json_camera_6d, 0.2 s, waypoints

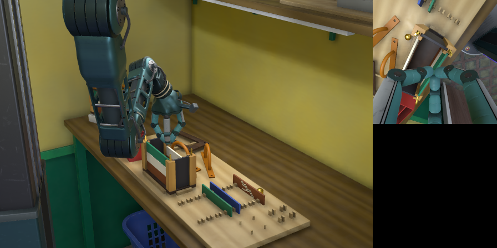R -56 47 1491, 1 92 40, -86 21 -47, 3, tips 0 -12 149, 7 4 149, -8 4 149. Base. Camera 813, -1 -92 -39
{"arm": {"position": [-0.056, 0.047, 1.491], "rotation": [0.512, 0.335, -0.791, -0.859, 0.214, -0.465], "gripper": 0.003, "thumb": [0.000, -0.012, 0.149], "index": [0.007, 0.004, 0.149], "middle": [-0.008, 0.004, 0.149]}, "base": [0.000, 0.000, 0.000]}

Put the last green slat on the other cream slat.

{"arm": {"position": [-0.015, 0.061, 1.462], "rotation": [0.515, 0.328, -0.792, -0.856, 0.233, -0.461], "gripper": 0.014, "thumb": [0.000, -0.016, 0.152], "index": [0.014, 0.008, 0.153], "middle": [-0.014, 0.008, 0.153]}, "base": [0.000, 0.000, 0.000]}
